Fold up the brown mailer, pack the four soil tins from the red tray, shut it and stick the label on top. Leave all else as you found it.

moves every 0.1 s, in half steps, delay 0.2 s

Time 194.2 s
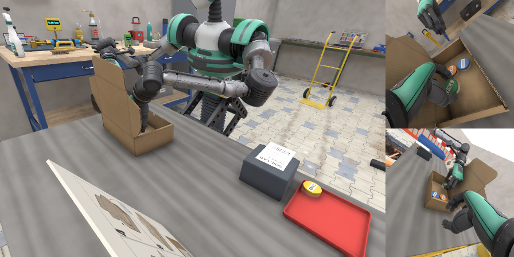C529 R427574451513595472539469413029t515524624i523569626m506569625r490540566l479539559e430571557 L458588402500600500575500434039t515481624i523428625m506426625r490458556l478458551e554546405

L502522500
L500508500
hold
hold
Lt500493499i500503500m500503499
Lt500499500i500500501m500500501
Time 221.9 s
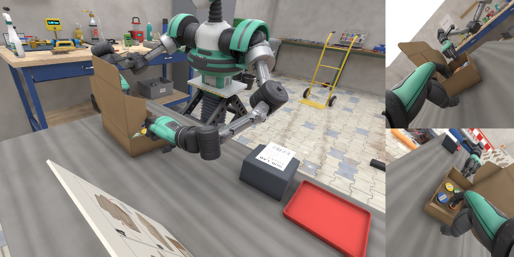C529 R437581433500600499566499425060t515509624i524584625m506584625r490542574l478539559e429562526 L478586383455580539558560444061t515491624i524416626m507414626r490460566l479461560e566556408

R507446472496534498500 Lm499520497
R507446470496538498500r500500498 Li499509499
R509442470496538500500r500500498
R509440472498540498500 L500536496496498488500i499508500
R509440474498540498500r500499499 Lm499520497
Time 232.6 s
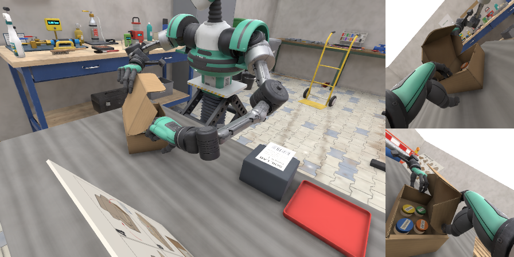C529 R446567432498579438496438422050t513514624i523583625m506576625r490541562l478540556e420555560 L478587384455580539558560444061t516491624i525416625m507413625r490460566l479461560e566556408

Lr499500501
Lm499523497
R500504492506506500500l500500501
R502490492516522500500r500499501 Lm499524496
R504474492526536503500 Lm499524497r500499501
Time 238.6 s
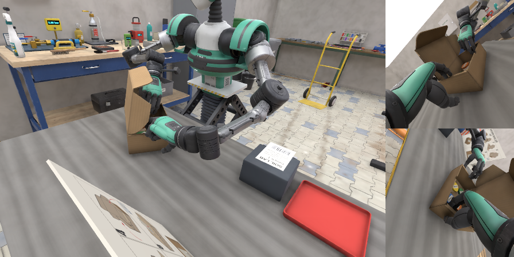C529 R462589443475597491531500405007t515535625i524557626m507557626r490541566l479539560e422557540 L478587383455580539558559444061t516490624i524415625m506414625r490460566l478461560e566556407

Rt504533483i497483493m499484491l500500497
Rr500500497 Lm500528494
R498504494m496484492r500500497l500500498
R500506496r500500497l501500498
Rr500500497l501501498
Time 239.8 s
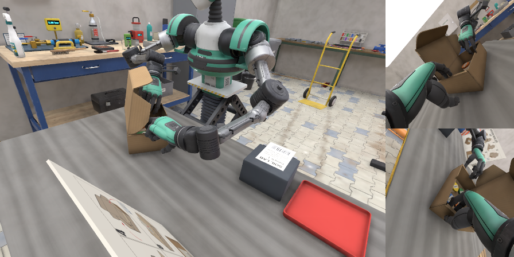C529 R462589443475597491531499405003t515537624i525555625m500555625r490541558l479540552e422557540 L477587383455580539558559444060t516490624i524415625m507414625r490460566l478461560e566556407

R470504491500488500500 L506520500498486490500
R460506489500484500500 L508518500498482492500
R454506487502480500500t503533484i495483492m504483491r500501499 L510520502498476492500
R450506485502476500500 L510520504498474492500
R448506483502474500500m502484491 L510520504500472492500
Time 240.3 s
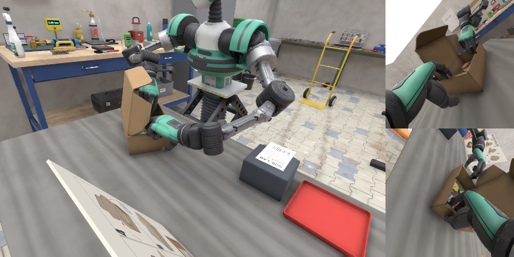C529 R458589441476597489539499408003t515537624i525555625m501555625r490542556l478541551e421555542 L478586384453581535563559449059t516490624i524415625m506417625r490460566l478461560e573556408

R446508483502474500500t500533483i492481491m499487493 L508520504500472492500m500523494
R448508481500474500500 L508522506500472492500m500522495
R450508479500476500500 L508522506500474492500m499521495
R456506479500480500500t501531484i499482492m497487493 L508522504500478494500m499520495
R464506481502484500500 L506522504500482494500
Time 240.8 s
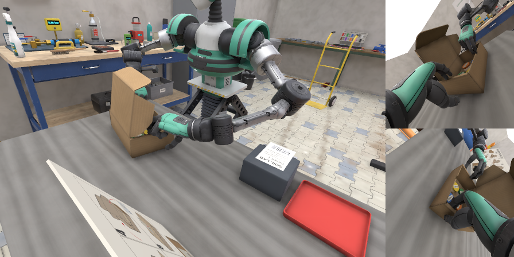C529 R447589437479597484559499419003t516538624i521556625m509556625r490543556l478541551e419552542 L479586385447581524573558465058t516490624i524415625m506419625r490460566l478461560e587556411

R472506485502488500500 L504522502500486494500m500519496
R480506490502492502500 L504522500500490492500
Lm500518496
Lm500517496
L502522500m499517497
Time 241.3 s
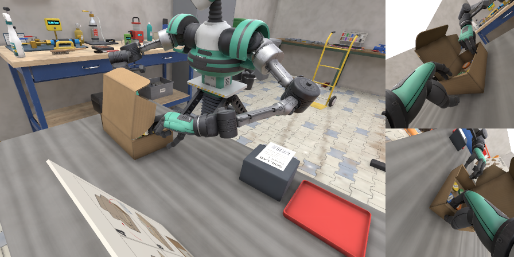C529 R440589433482597482569499428003t515538623i522557625m509557625r490543556l478541551e419552539 L480586386444581516577558475058t516490624i524415625m506419625r490460566l478461560e594553413

Rt501530485m496485493 Lm499516497
L504512500
L508492498e510478496
Rm500483491 L522474494504496490500m500515497
L548462483510488478500
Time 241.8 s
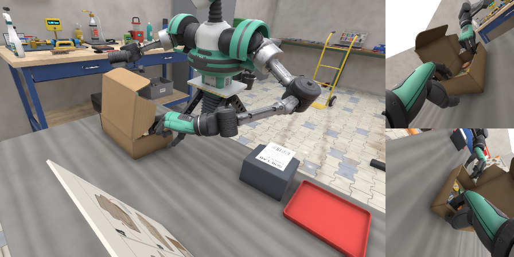C529 R440590433481597482569499428003t514538623i522557625m505557625r490543556l478541551e419552539 L480586386445582515578557476059t516490624i524415625m506418625r490460566l478461560e595553413

R494504506502500500500 L557454463515480468500m498509497
L525454449521474458500m500494501
L485452438525470459500m500486503
L459448449527468463500m501486502
L459456471521472472500m500491501
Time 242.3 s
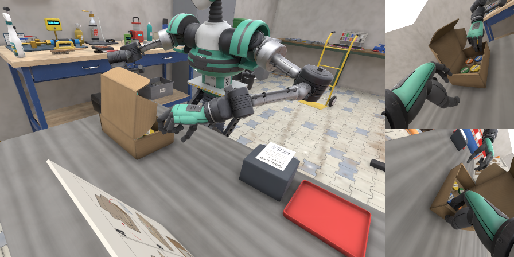C529 R440590433482597482570500428003t513538623i522556625m504557625r490543556l478541551e420551539 L489576378464591520592538494054t516490624i524415625m506428623r490460566l478461560e599542411

L474474489510482486500
L492492498
R498504500
hold
L498500500
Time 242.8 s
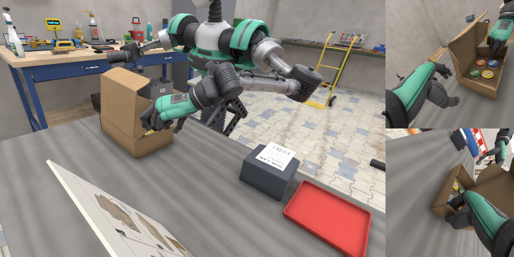C529 R440590433482597482570500428003t513538623i522556625m504557625r490543556l478541551e419551539 L483569373475593526597522513060t516490624i524415625m506416625r490460566l478461560e587541406

L498500502500502500500
L500502518492510500500
L499502540480518502500
L495502542472528505500
L487502532468536509500
L473506525474528519500
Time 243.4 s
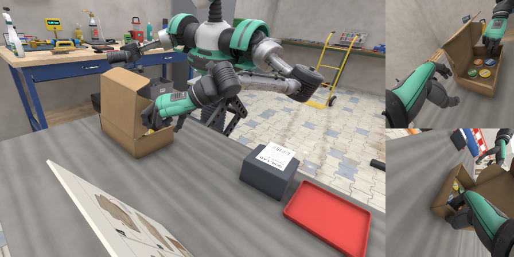C529 R440590433482597482570500428003t513538623i522556625m504557625r490543556l478541551e419551539 L483570377476595522597523505060t516490624i524415625m506416625r490460566l478461560e589541407

L461506525481512528500
L454508523491492534500e520512510
L448510517499476538500
L450514509501468534500
L452512501501466528500m501497500
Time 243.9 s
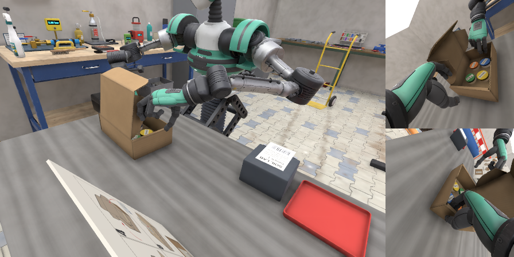C529 R439590433482597482569500428003t513538623i522556625m504556625r490543556l478541551e419551539 L475570383461592506590540485059t516490624i524416625m506417625r490460566l478461560e591544408

L460512497500468520500
Rt501531485 L466510495500472514500
L476504495500480510500t499500500
L494498500500496502500
L514492500500512492500m500500501
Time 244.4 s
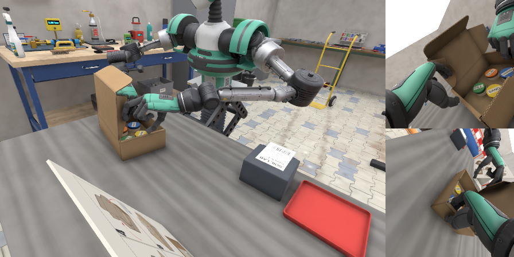C529 R439590433482597482569500428003t515538624i522557625m504555625r490543556l478541551e419551539 L463573383442581493580559509060t516491624i524416625m506415625r490460566l478461560e592546409

L524486501500522488500
Rt499531485i498481491 L532484501500528484500m500501500e504502502
L540482501500534480500i500498500
L548484493499536472500
L554486481497532468500
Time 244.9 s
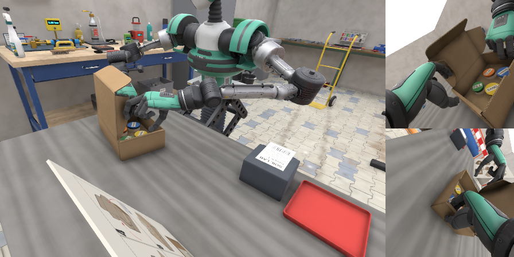C529 R439590433482597482569500428003t514538624i521557625m504555625r490543556l478541551e419551539 L466571383446584498584554501060t515491624i524416625m507415626r490460566l478461560e592545409

L553492469503518464500
L545494461515500464500i500501500
L529496467517490472500
L514498480510492486500
hold
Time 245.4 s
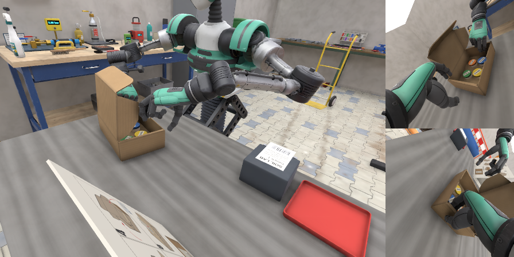C529 R439590433482597482569500428003t514538624i519557625m503555625r490543556l478541551e419551539 L480568379471595510594531484060t515491624i524415625m506416625r490460566l478461560e589542407

Rt499531485
hold
L490504500502486504500t500499500
L478510502508458510500t501489499i500506500m500505499r500500499l500499499
L470514503514438514500t500497500i500502500m500502500r501500500
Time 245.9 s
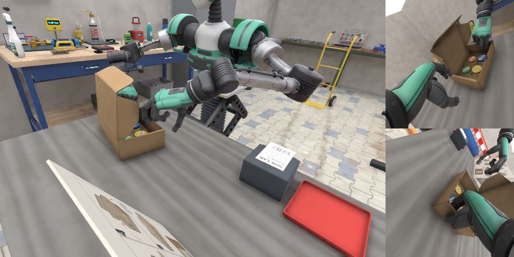C529 R440590433482597482569500428003t513538624i519557625m503555625r490543556l478541551e419551539 L482568376476596514596526490060t515491624i524416625m506416625r490460566l478461560e587541406

Rt498531485 L468512503516434518500t500492500i500505500m500505500
L468512505514438520500t500502500i500501500m500501500r500500501l501500501
L470514511512444520500t500502500m500501500
L470514515512448520500i500499500
L470516521508462514500
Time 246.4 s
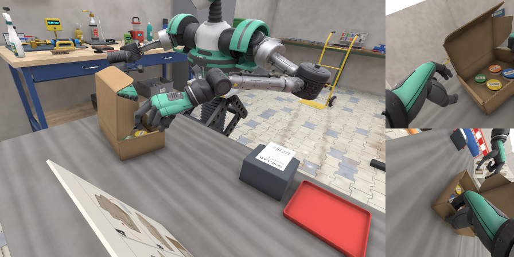C529 R440590433482597482569500428003t513538624i519557625m503555625r490543556l478541551e419551539 L474571377458590507584536541049t515484624i524420625m506420625r490460566l479461560e594540409

L471516527504480508500
Rt497530485 L482522522
L492526508500498502500
L498530500
L500530498
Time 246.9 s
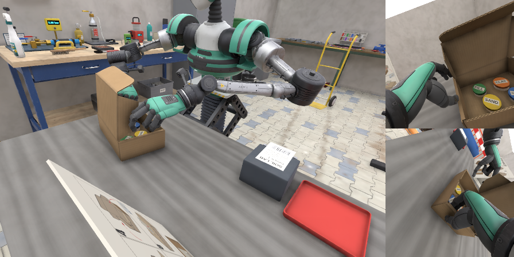C529 R440590433482597482569500428003t513538624i519557625m503555625r490543556l478541551e419551539 L467576382449586501569540560051t515486624i524420625m506420625r490460566l479461560e593545409

L498530498
L496528498t498504501
R498504498500498500500 L494526496
Lt497507501
Rt498526489m502486493 Lt496508501
Rt498511496i501492497m501495497 Lt496509502
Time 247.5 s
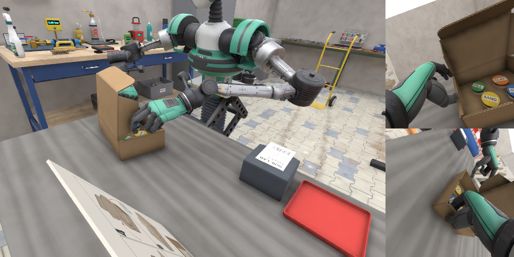C529 R440590433481597482569500428003t512538624i519557625m503555625r490543556l478541551e419552539 L468578383449586501569540560047t517482623i524419625m506420625r490460566l479461560e593546410

Rt500499500i500501500m499500500 Lt495510502
R498504498m498501500 Lt495511501
Rt500499500i499502500m499502500 Lt495512501
Rt500498500i499502500m499502500 Lt495513500
Rt500496500i499504500m499504500r500500501 Lt495514500
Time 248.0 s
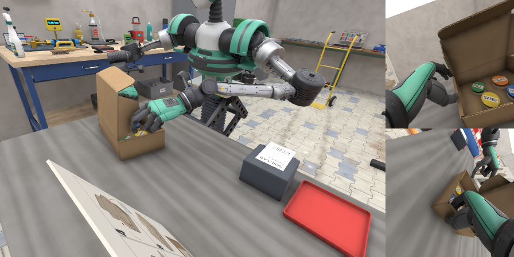C529 R440590433481596482570500428007t513535624i519559625m504557625r490543556l478541551e419552539 L468577383449586501569540560047t517482624i523420625m506420625r490460566l479461560e593546410

Rt501489500i502511500m500510500r500499502l501498502 Lt494514500
Rt502486500i503515500m502515500r500498506l500498505 Lt494515500
Rt502483500i504517500m502518500r500499504l500499504 Lt494515500
Rt501484500i503515500m502517500l500500503 Lt494516500
Ri502509500r500500502 Lt494517500i501500500
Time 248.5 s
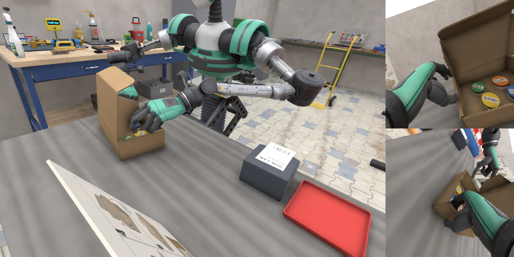C529 R440590433481597482570500428028t513525624i520570625m504568625r490541559l479540553e419552539 L468577383449586501569540560048t516483624i523420625m506420625r490460566l479461560e593546410

Rm501505500l500500502
Ri501501500r500500502 Lt493518499
Rr500500502l500500502
Rr500500502 Lt493519499
Rr500500502l501500502
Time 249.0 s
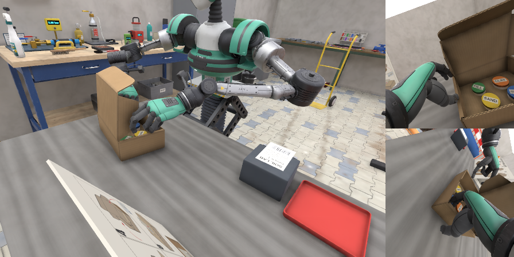C529 R440590433481597482570500428060t514509624i523584625m506584625r490541563l478539557e419552539 L468577382449586501569541560049t516484624i524420625m506420625r490460566l479461560e593546410

hold
R498500496r500499501 Lt493519499
R502476500e494484500 L498530498500502498500
R504446502e490472500 L496530498500506498500i499499500
R504432504500502500500 L496530498500508498500t497508501i499501500m500501500
R500436504498506500500 L498530498498508500500t500496500i499505500m500505499r500500498l500500498
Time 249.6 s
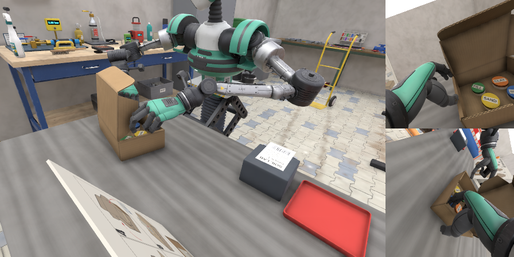C529 R440586434481597482570500428060t514509624i524584625m506584625r490540566l479539560e419551539 L467577383449586502570540559050t515485624i524420625m506420625r490460566l479461560e593546410

R494444506496510498500 L498530498498506500500t500487498i500509499m500508498r500500497
R486452508494516496500 Lt500485498m500507499r500500497l501500497
R480454510492520496500 Lt499496500i500502500m500501500r500500497
R480452510490522496500 Lt499506502i500497501m500497501r500500497l501500498
R482450512490522494500 L498510498500500500500t498512503i500495501m500496501r500500497l500500498
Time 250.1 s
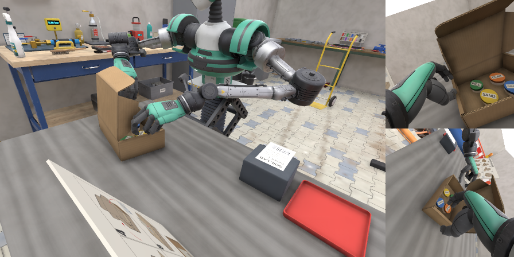C529 R439571436481596480563496422060t514509624i524584625m506584625r490540566l479539560e417545541 L467580383450586504573540556025t517468621i523429624m506428624r490460563l479461557e593545409

R482450512490524494500 Lt498513503i500495500m500496501r500500497l500500498
R478450510490526492500 Lt498514503r500499498l500500498
R474452507490526492500 Lt498515502i501497500m500498500l500499499
R470456505492528490500 Li501497500r500499501l500499501
R464460501492530490500 L500512502t498515502m500499500r500500502l500500502
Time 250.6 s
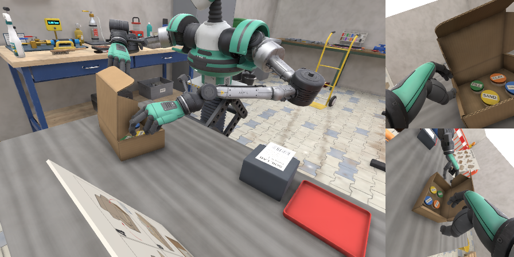C529 R434558438482595475544485412060t514509624i524584625m506584625r490540566l479539560e415542548 L467579382449586504572541556031t517469622i523424625m506422625r490459560l479460554e593546409

R458466495494532488500 Lt498515503r500500503l500501502
R452474489496532488500e498486500 Lm500499500l500501502
R452486481498532486500 Lr500500502
R453496475498532486500 Lt498516503
R459508467500530488500 Ll501500501
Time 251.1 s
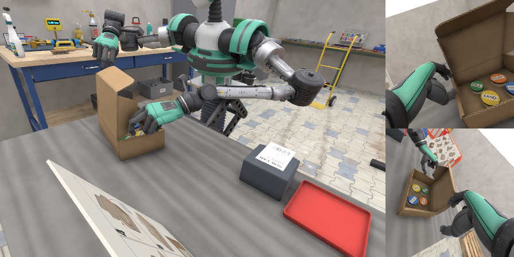C529 R424549438485596475517477404060t514509624i524584625m506584625r490540566l479539560e415539550 L467579382449586504572541556034t517470622i524422625m507421625r490459563l478461557e593546409

R467514459502526490500 Li500499500r500500501
R479522456504524490500
R489526454504522490500 Ll500500501
R497526458504518492500
R503524462502514494500
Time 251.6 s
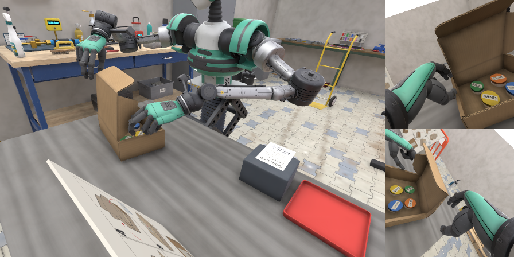C529 R416552428490597480491479403060t514509624i524584625m506584625r490540566l479539560e415539542 L467579382449586504572541556034t517470622i523421625m507421625r491459564l479461558e593545409

R507520470502512496500
R509518474502510498500
R506510484502506498500
R502504492
hold
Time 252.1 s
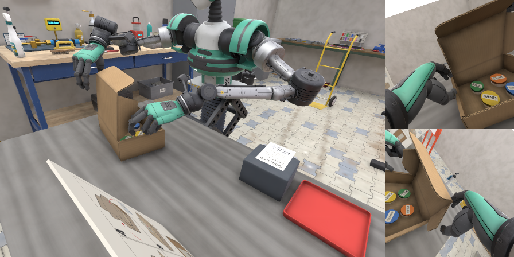C529 R417558420493598483479482404060t514509624i524584625m506584625r490540566l479539560e418540532 L467579382449586504572541556034t517470622i523421625m507421625r491459564l479461558e593545409

R500500500 Lr499500501
hold
hold
R500500502
R500500504
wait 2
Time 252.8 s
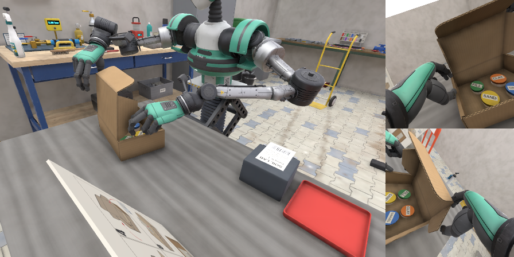C529 R417558420493598484478482404060t514509624i524584625m506584625r490540566l479539560e418540532 L467579382449586504572541556034t517470622i523421625m507421625r490459565l479461559e593545409

R504500500498500500500
R520500500492496502500
R538500501486494506500
R550500495476490507500
R552500491470488507500t501500500e499524526
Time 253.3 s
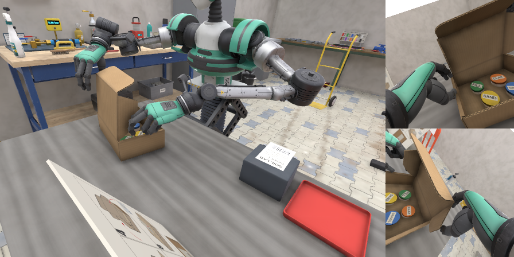C529 R418558420493598481479480404060t514509624i524584625m506584625r490540566l479539560e418541533 L467579382449586504572541556034t517470622i523421625m507421625r490459565l479461559e593545409

R546508499476492499500
R538516509486496494500
R522512508494498492500t502502501
R510506504498500496500
hold
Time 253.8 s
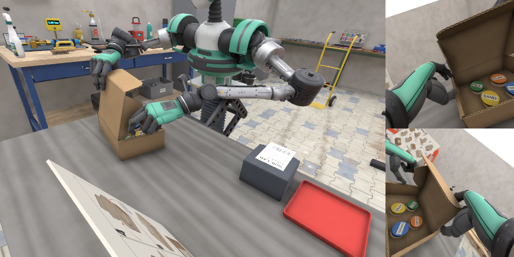C529 R430559420492592462486461409061t514508624i524585625m506584625r490540566l479539560e418547540 L467579382449586504572541556034t517470622i523421625m507421625r490459565l479461559e593546409

Rt503502500
hold
R510504504496500500500t503501500
R522508514490500502500
R528514523484498502500i501499500
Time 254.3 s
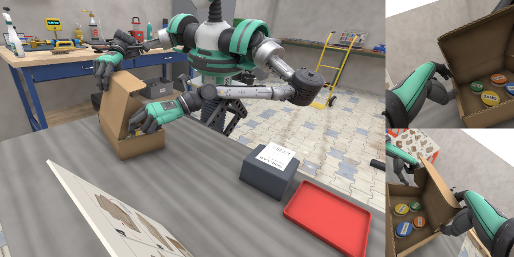C529 R431559420494592461485461409060t515509625i523585625m506584625r490540566l479539560e418548541 L467579382449586504572541556035t517471622i523421625m507421625r490459565l479461559e593546409

R529518525480496504500
R522514516484496502500
R512508506492496500500
Ri501498500
hold
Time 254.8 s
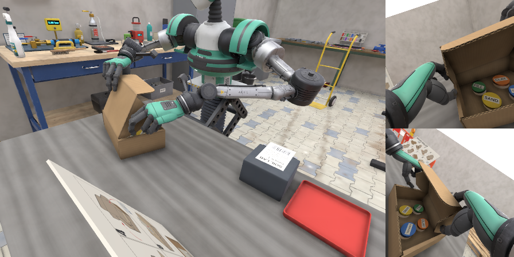C529 R437562425493586450488449415060t516509625i524585625m506584625r490540566l479539560e419553549 L467579383449586504572541556036t518471622i523421625m507421625r490459565l479461559e593545409

hold
Rt501501500
L500516498500502498500
Rt500501500i500498500 L498518498500508498500
L498520498500514498500
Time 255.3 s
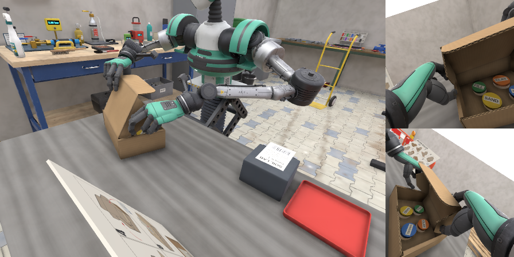C529 R437562425493586449488448415060t516509625i524585625m506584625r490540566l479539560e419554550 L467579383449586504572541556036t518472622i523421625m507421625r490459565l479461559e593545409

L496522498500516498500
L496522498500514498500
hold
Ri501498500
hold
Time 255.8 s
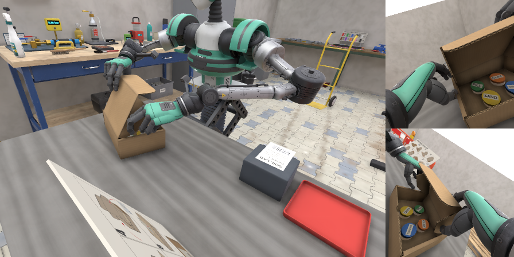C529 R437562425493586449488448415060t515509625i523584625m506584625r490540566l479539560e419554549 L466579382450586509578541547037t519472623i523421625m507421625r490459565l479461559e592543408

hold
R508510504498504502500t500502499
R514516512496508502500
R518520516494506500500i501498500
R516522516492504500500t501501500
R516526514490500502500
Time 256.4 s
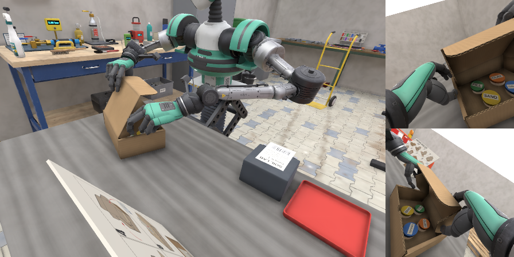C529 R439563426491585448487447416060t514509624i524585625m506584625r490540566l479539560e420556551 L466579382450586510578541547037t519473623i523421625m507421625r490459565l479461559e592543408

R514528512488496502500i500495500
R508522506492496502500t502501501
Ri500494500
Rt502500501
Ri500494499
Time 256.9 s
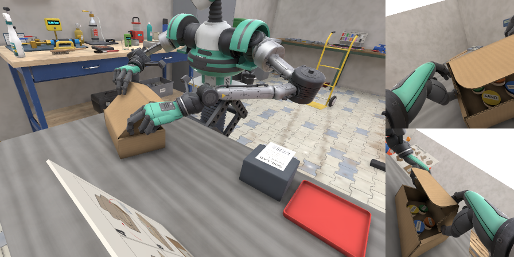C529 R442568430491580440487439421061t514510624i525587625m506584625r490540566l479539560e423561557 L466579382450586510578541547037t519473623i523421625m507421625r490459565l479461559e592543408

Ri499494499
Ri499494500
Rt502501500
R500496504512500498500
R506484512532498495500
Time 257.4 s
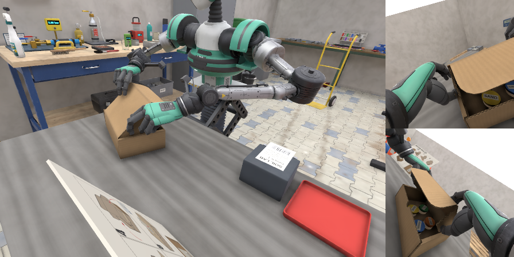C529 R442569430490580440488440421060t515509625i524584625m506584625r490540566l479539560e423561557 L466579382450586510578541547037t519473623i523421625m507421625r490459565l479461559e592543408

R514474514550498491500e467432449
R520472512560500489500t499500500e472430423
R524474509566506487500
R524476503568510487500i500497500 Lt495517502i500499501m500499501r500501501l500500501
R530480491562522487500 Lt493520502
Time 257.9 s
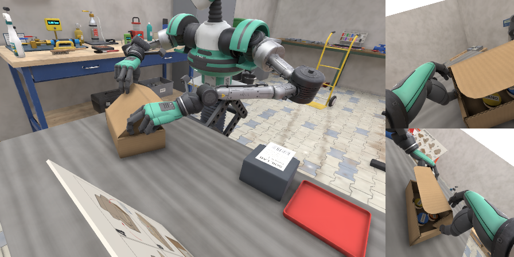C529 R445565433495594467485466407059t516510625i524583625m506584625r490540566l479539560e418550547 L466579383450586510578541547037t519473623i523421625m507421625r490459565l479461559e591543408

R536486477550540487500i500498500 Lt492522501m500499500
R541494463532556489500 Lt491525502
R541500455516566494500i501500501 Lt490527501
R533508455498562504500i501501501e539486433 Lt489529501
R521520460480548518500i501502500e525496463 Lt489531499
